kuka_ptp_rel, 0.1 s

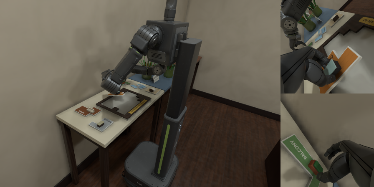R joints 8 -4 -1 75 -31 -43 8, 543 -228 59, 9 -37 -92, 100 2 9, 44, tips 13 11 105, 20 68 106, 5 67 105, -9 34 55, -18 33 50. L joints 21 33 -55 94 63 -56 -51, 385 68 90, 0 2 -100, -5 100 2, 19, tips 12 -22 104, 20 -53 106, 5 -53 105, -8 -36 47, -18 -35 43. Torso joints 922. Base. Camera -329 949 712, 43 -77 -48, -85 -52 8

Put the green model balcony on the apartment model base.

R: GRIP(44.5)
L: PTP_REL {A1 0.82, A2 -0.55, A3 -1.25, A4 -0.80, A5 2.99, A6 -2.48, A7 -6.85}
L: GRIP(4.3)
